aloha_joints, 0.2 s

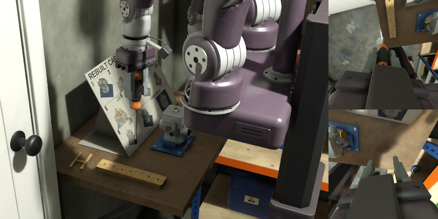R joints 38 8 72 86 2 15 -60, 284 -363 174, 0 1 -100, 35 -94 -1, 50. L joints -23 -10 45 117 -2 28 4, 289 95 317, 0 2 -100, -35 -94 -2, 32. Torso joints 876. Base. Camera -191 1050 852, 34 -81 -48, -92 -40 3
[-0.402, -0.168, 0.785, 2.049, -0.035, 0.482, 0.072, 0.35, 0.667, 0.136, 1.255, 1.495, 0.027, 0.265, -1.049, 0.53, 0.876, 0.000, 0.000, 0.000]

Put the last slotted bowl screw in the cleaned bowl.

[-0.581, -0.101, 0.765, 1.977, -0.010, 0.510, 0.045, 0.25, 0.740, 0.199, 1.219, 1.427, 0.004, 0.301, -0.977, 0.53, 0.877, 0.000, 0.000, 0.000]
